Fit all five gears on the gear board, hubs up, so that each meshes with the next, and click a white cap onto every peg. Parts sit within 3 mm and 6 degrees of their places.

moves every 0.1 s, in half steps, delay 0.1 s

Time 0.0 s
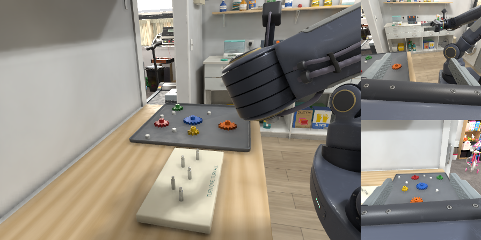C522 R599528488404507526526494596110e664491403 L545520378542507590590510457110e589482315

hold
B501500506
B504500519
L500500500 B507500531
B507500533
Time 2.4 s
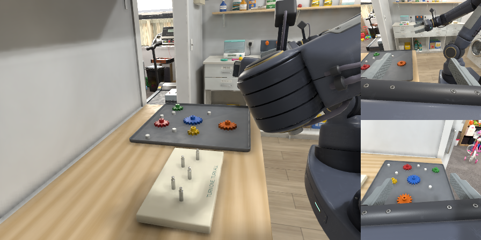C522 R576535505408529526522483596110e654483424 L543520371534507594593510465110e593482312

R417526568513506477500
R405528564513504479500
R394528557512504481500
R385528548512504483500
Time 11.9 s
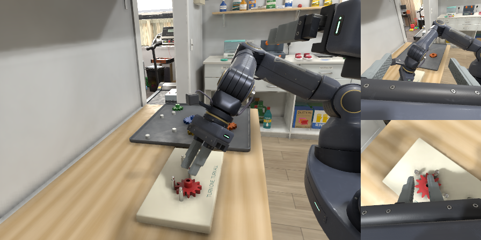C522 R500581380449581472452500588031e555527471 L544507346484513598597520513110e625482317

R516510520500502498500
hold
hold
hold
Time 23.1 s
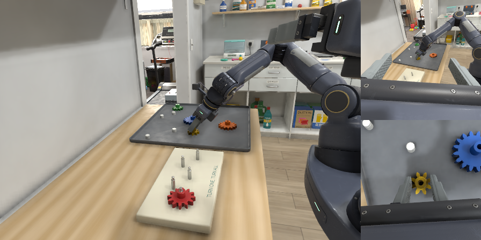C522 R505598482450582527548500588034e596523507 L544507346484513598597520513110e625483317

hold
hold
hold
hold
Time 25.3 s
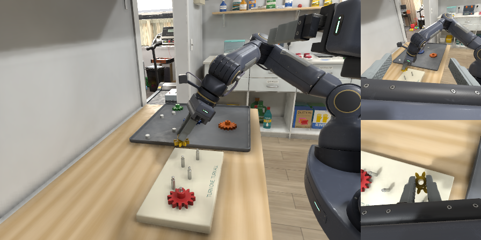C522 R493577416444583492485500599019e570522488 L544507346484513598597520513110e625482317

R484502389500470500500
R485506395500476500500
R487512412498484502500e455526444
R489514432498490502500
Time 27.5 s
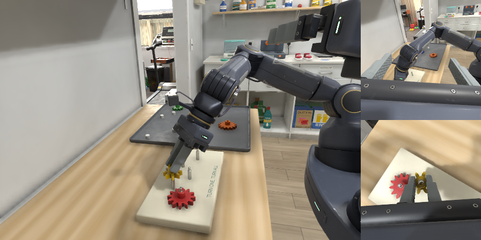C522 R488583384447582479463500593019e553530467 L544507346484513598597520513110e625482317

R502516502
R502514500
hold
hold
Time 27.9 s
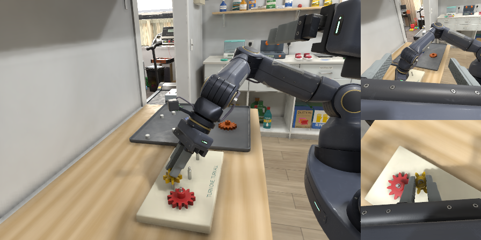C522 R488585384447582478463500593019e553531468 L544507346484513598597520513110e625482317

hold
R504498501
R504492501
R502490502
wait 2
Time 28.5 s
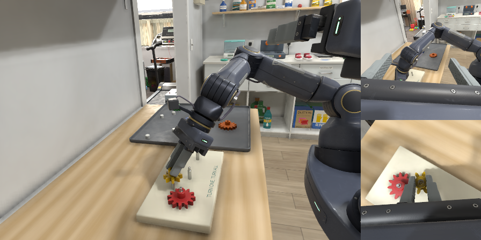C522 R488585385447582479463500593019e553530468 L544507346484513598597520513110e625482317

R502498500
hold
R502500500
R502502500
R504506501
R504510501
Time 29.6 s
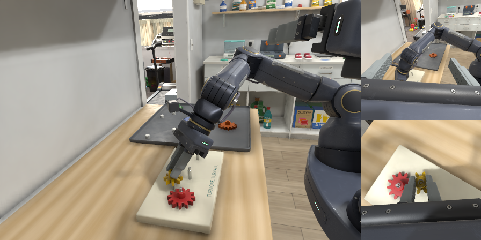C522 R488586384447582478463500593019e552531468 L544507346484513598597520513110e625482317

R502522502
R502518502
R502516502
R502516502
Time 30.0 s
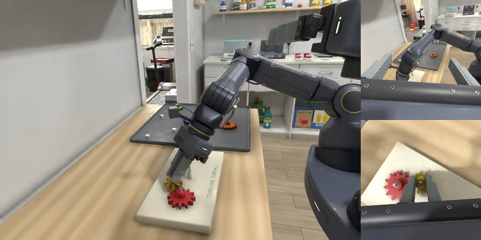C522 R488591384447582479463500593019e552533467 L544507346484513598597520513110e625482317

hold
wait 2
R502500502500500500515
hold
hold
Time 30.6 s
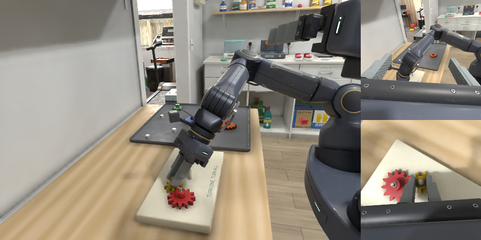C522 R488593384447582478463500593019e551534468 L544507346484513598597520513110e625482317

hold
hold
hold
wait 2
R512472504e505492507
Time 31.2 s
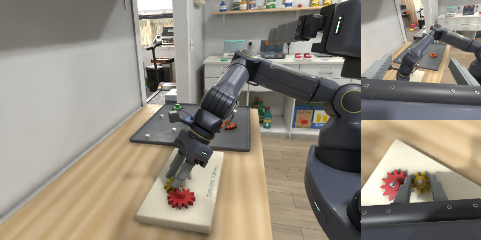C522 R488593385447582479463500593034e551534468 L544507346484513598597520513110e625482317

R521448511e515476512
R530430536500506500500e530460530
R534432563500512500500e542456546
R533454591500520500500e553462561
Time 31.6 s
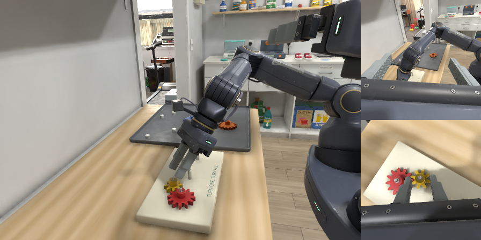C522 R491585387447582479464500593034e554529471 L544507346484513598597520513110e625482317

R526480608500524500500e556472566
R523496618500528500500e560478566
R523498618500528500500e562480563
R523500616500528498500e563482557
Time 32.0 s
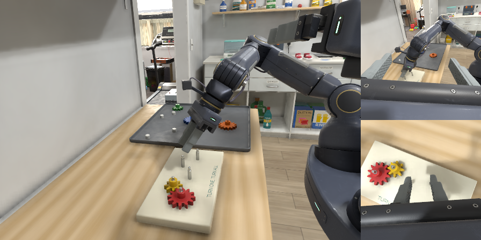C522 R497579411444582489482500598034e569522487 L544507346484513598597520513110e625482317

R523498616500526498500e566482551
R523498616502528500500e568482547
R523498618502528500500e571482543
R523498616500528500500e570484537
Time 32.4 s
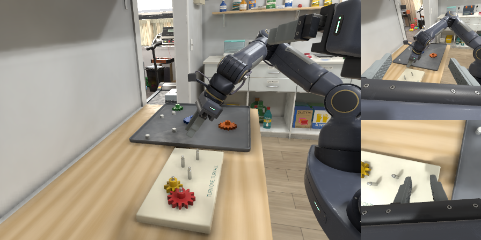C522 R501578431443582499498500600034e579519495 L544507346484513598597520513110e625482317

R523498616500528500500e570484533
R525498616500528500500e569486527
R523498616500526500500e566488523
R524498614500526500500e562490518
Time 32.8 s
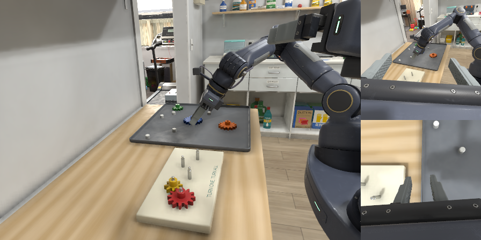C522 R506578458444582511520501598034e597515503 L544507346484513598597520513110e625482317

R525498616502528500500e561490514
R526498612502528500500e555492511
R525498616500528500500
R525498616500528500500
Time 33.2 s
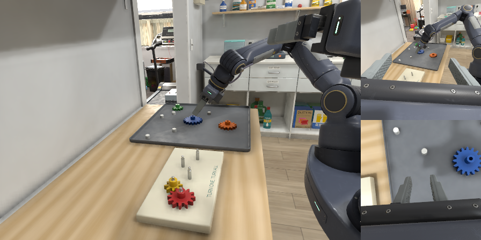C522 R510578479447582521536500593034e607514506 L544507346484513598597520513110e625482317

R524502612500526500500
R515518605500524500500e521516513
R504538595500520500500e501532520
R493550566502512498500e485536520
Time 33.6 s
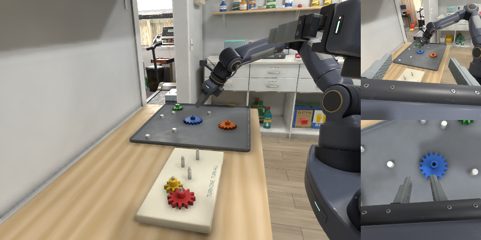C522 R513579502451582529553501585034e615514508 L544507346484513598597520513110e625482317

R487548535502506500500
R491530511
hold
hold
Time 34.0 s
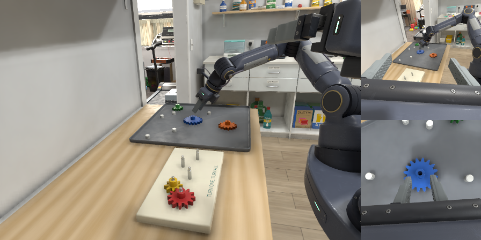C522 R511589512453582533558500582034e612520511 L544507346484514598597520513110e625482317

hold
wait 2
R500498498
R501498496
hold
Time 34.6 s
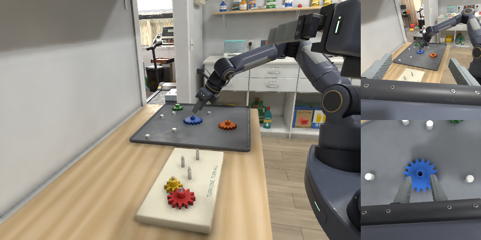C522 R511589512453582533558500582034e612520511 L544507346484513598597520513110e625482317

hold
hold
R491518507
R480538514
R476548517
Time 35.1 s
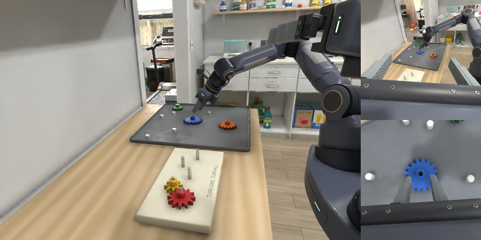C522 R511590512453582533558500582034e611521511 L544507346484513598597520513110e625482317

R478536513
R489520507
hold
hold
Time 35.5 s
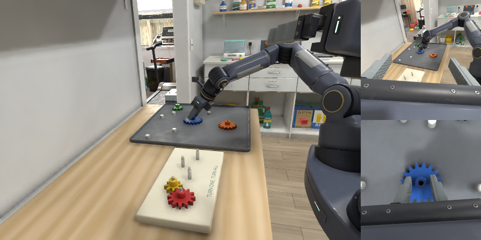C522 R506598515454582533558500582034e606527513 L544507346484514598597520513110e625482317

hold
R502498500500500500465
hold
hold
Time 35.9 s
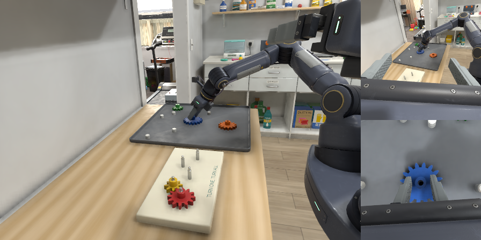C522 R506598515454582533558500582029e606527513 L544507346484513598597520513110e625482317

hold
hold
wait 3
R501472494
R500444488e507478491
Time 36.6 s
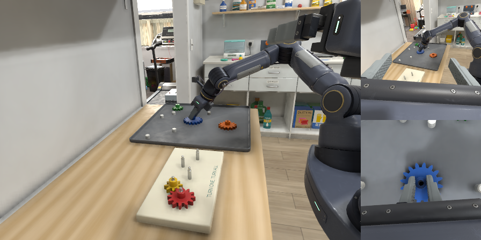C522 R506598515454582533558500582020e606527513 L544507346484513598597520513110e625482317

R500416472500496500500e508466485
R498410455500492500500
R495424427500484500500
R492454404500476500500
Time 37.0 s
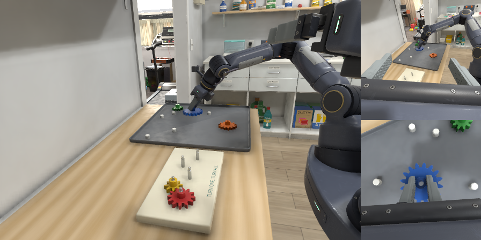C522 R506584510453582531556500583020e608520510 L544507346484513598597520513110e625482317

R492476388500470500500e485488488
R493490386500470500500e477498493
R493496382500470500500e471502492
R493498384500470500500
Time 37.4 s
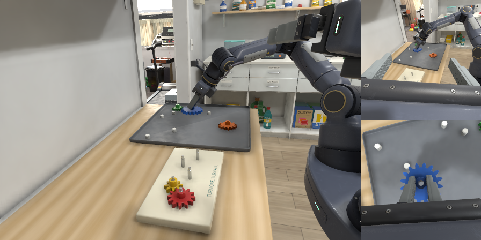C522 R504578489448582522539500592020e605517507 L544507346484513598597520513110e625482317

R493498384500468500500
R493498384500468500500
R493498380498468500500e451510486
R493498384498470500500e447514485
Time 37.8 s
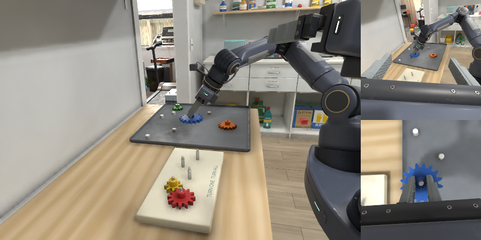C522 R502578462444582509515499599020e595517503 L544507346484513598597520513110e625483317

R495498384500468500500e444514481
R495496384500468502500e443510474
R495496382500470502500e441512470
R495498384500470500500
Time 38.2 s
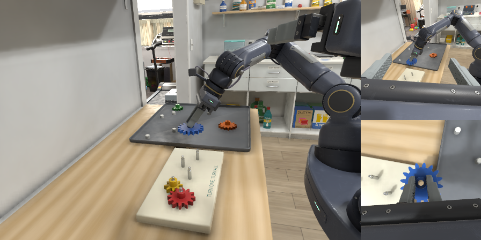C522 R501577441443582498495500600020e586519500 L544507346484513598597520513110e625482317

R495498382500468500500
R495498386498470500500
R496502389498474500500e438518452
R497508397500478500500e440520450
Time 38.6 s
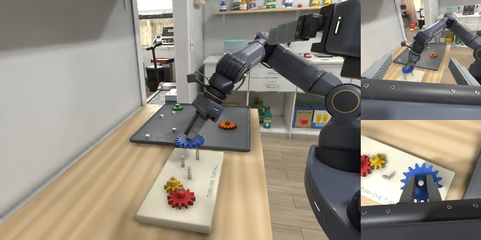C522 R499577414446583484472500596020e570522489 L544507346484513598597520513110e625482317

R497512413500486502500e450516451
R499514431500492502500e461512457
R500512454
R500508472
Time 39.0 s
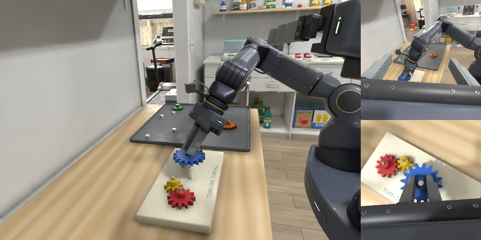C522 R499580398447582480464500593020e563525481 L544507346484513598597520513110e625482317

R500502488
R502500496
hold
hold
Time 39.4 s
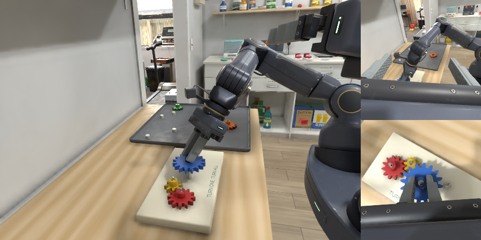C522 R499581394447582479463500593020e560525478 L544507346484513598597520513110e625482317

hold
hold
hold
R502498502
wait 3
R502504500
R502512500
R504516501
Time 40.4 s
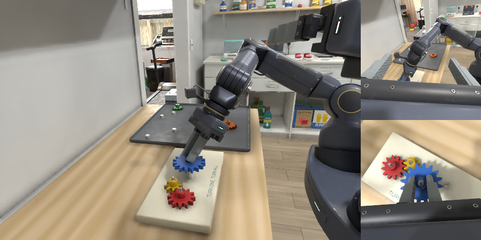C522 R498582395447582479463500593020e560526478 L544507346484513598597520513110e625482317

R504518502
R502516502
R502514500
R502508500
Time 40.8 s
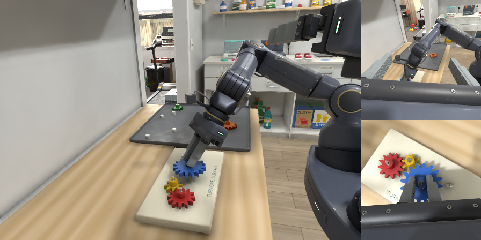C522 R498585395447582479463500593020e560527478 L544507346484513598597520513110e625482317

hold
hold
R504500501
R504494501
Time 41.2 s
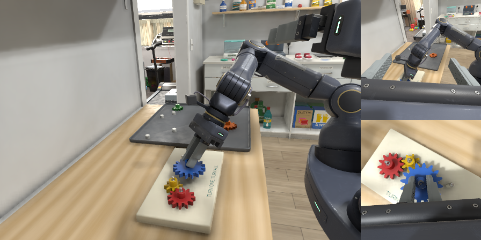C522 R499585395447582479463500593020e560527478 L544507346484513598597520513110e625482317

R502492500
hold
hold
hold
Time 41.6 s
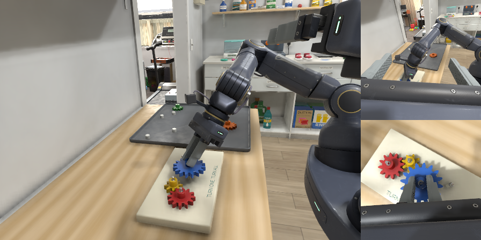C522 R498585395447582479463500593020e560526478 L544507346484513598597520513110e625482317

R502500500
R502502500
R504506501
R504510501
hold
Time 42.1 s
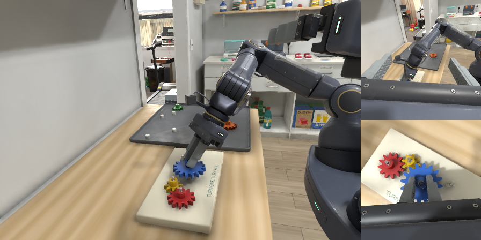C522 R499586395447582479463500593020e560527478 L544507346484513598597520513110e625482317

hold
hold
R502508500
R502518500
R502522500
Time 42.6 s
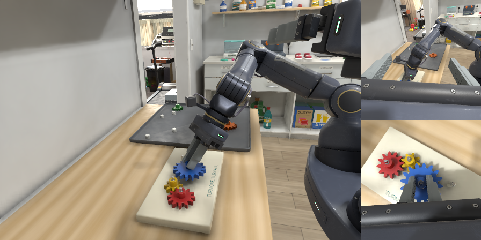C522 R499587395447582479463500593020e559527478 L544507346484513598597520513110e625482317

R502520500
R502516502
R502514502
hold
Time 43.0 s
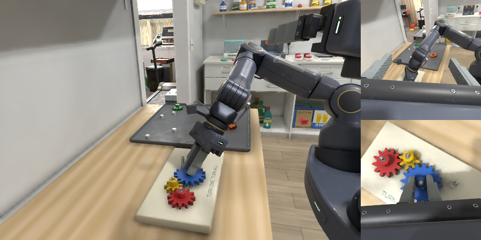C522 R499592394447582479463500593020e558529478 L544507346484513598597520513110e625482317

R502502500
hold
hold
R502500500500500500514
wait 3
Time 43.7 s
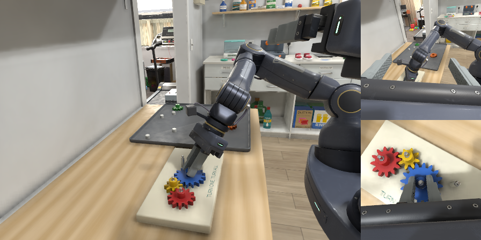C522 R499593395447582479463500593020e558530478 L544507346484513598597520513110e625482317

R502500500
hold
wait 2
R512474504e507494507
R519448512500502500500
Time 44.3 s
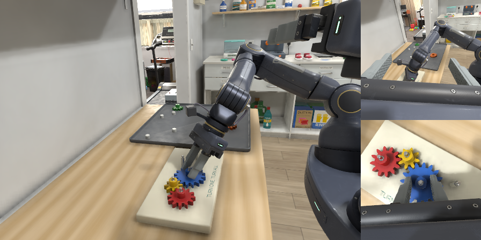C522 R499593395447582479463500593034e559529479 L544507346484513598597520513110e625482317

R523432537500506500500
R522434563500510500500
R512456590500516500500
R502480607500522500500e559486556
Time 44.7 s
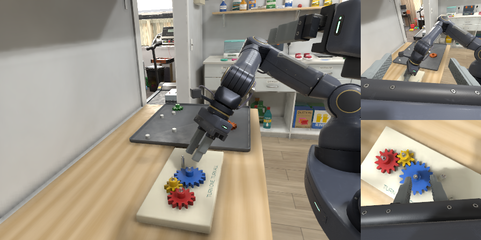C522 R503580404446582482468500595034e568522486 L544507346484513598597520513110e625482317

R497496617500524500500e559494556
R497498617500524500500e560494552
R497498617500524502500e561492546
R497498617502524502500e559494540
